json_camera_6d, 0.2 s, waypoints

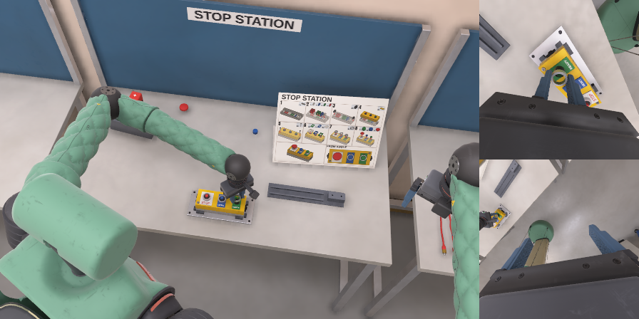R 427 126 972, -2 55 84, 80 51 -31, 110. L -10 139 1609, -1 54 84, -86 42 -29, 29. Base. Camera 1525, 2 -54 -84
{"right": {"position": [0.427, 0.126, 0.972], "rotation": [0.594, -0.668, 0.448, 0.804, 0.506, -0.312], "gripper": 0.110}, "left": {"position": [-0.010, 0.139, 1.609], "rotation": [0.511, 0.726, -0.461, -0.860, 0.422, -0.287], "gripper": 0.029}, "base": [0.000, 0.000, 0.000]}

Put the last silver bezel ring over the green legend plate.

{"right": {"position": [0.427, 0.126, 0.973], "rotation": [0.594, -0.669, 0.447, 0.804, 0.506, -0.312], "gripper": 0.110}, "left": {"position": [-0.012, 0.145, 1.617], "rotation": [0.511, 0.726, -0.461, -0.860, 0.422, -0.287], "gripper": 0.019}, "base": [0.000, 0.000, 0.000]}
